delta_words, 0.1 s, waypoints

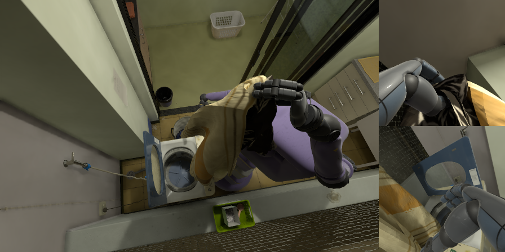R 107 1304 538, 36 37 -86, -93 15 -33, 83, tips 17 -12 104, 26 92 107, 7 92 107. L 161 332 210, -95 12 28, 15 98 11, 2, tips 14 -27 105, 26 -45 109, 7 -45 109. Camera 2440, 1 93 36, 100 -1 0

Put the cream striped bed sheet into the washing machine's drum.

R right 2 up 10 near 7 tipnear 7 ccw 1 tipleft 3t500500500i500500500m500500500 L right 1 up 1 tipaway 0 close 2t507464482i500527481m500517490
